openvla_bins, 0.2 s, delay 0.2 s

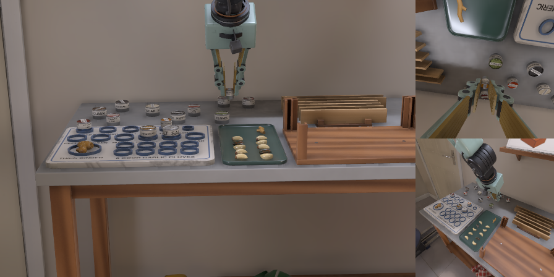R 56 -138 1751, 2 63 77, -100 3 0, 20. Camera 472, -1 -96 -29

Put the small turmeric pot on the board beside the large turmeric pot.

105 138 99 128 128 128 26
